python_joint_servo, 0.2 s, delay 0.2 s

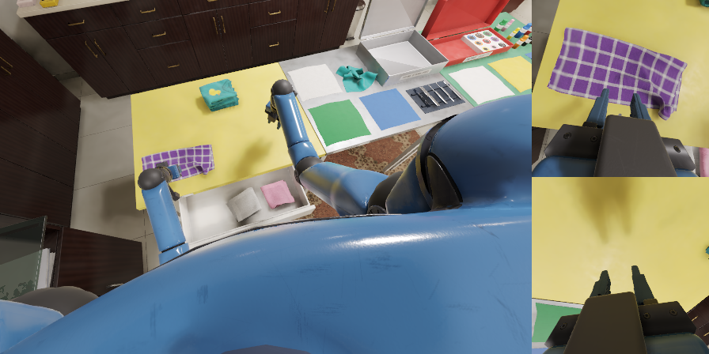R joints 4 28 73 1 -91 -130, 628 -246 912, 19 1 -98, 78 60 16, 40. L joints 4 -2 106 3 -70 -5, 535 240 897, 58 0 -82, -1 -100 0, 40. Torso joints 730. Base. Camera 62 -19 1637, 40 -13 -91, -31 -95 0
right.servo_j([0.062, 0.492, 1.279, 0.021, -1.592, -2.276])
right.gripper.move(0.040)
left.servo_j([0.075, -0.030, 1.842, 0.050, -1.216, -0.084])
left.gripper.move(0.040)
torso.move(0.730)
base.move(0.000, 0.000, 0.000)

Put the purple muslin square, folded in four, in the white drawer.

right.servo_j([0.065, 0.557, 1.162, -0.002, -1.559, -2.485])
left.servo_j([0.078, -0.043, 1.846, 0.055, -1.198, -0.088])
